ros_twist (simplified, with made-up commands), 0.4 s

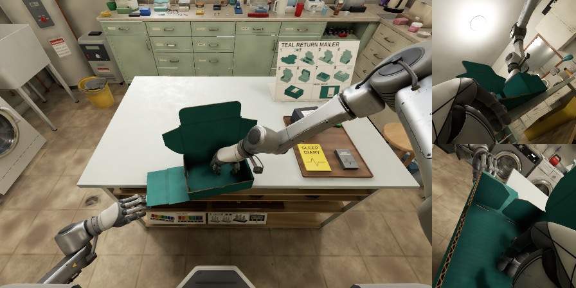R 515 -38 820, 6 -2 -100, 14 99 -1, 34, tips 14 26 134, 25 75 135, 6 76 135, -11 77 131. L 382 268 758, 40 -71 -57, -29 49 -82, 40, tips 14 -23 134, 25 -79 136, 6 -78 136, -11 -79 131. Base. Head 0 50. Camera 127 0 1453, 64 0 -77, 0 -100 0

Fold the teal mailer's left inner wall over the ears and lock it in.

right_twist: {linear: {x: 0.000, y: 0.000, z: 0.000}, angular: {x: 0.00, y: 0.00, z: 0.00}}
right_gripper: {position: 0.045}
right_thumb: {thumb_x: 0.000, thumb_y: 0.000, thumb_z: 0.000}
right_index: {index_x: -0.001, index_y: 0.003, index_z: 0.000}
right_middle: {middle_x: 0.000, middle_y: 0.000, middle_z: 0.000}
right_ring: {ring_x: 0.000, ring_y: 0.000, ring_z: 0.000}
left_twist: {linear: {x: 0.023, y: -0.035, z: 0.096}, angular: {x: 0.02, y: 0.01, z: -0.12}}
left_gripper: {position: 0.044}
left_thumb: {thumb_x: 0.000, thumb_y: 0.005, thumb_z: 0.000}
left_index: {index_x: 0.000, index_y: -0.005, index_z: 0.000}
left_middle: {middle_x: 0.000, middle_y: -0.006, middle_z: 0.000}
left_ring: {ring_x: 0.000, ring_y: -0.005, ring_z: 0.001}
cmd_vel: {linear: {x: 0.000, y: 0.000}, angular: {z: 0.000}}
head: {pan: 0.00, tilt: 0.00}
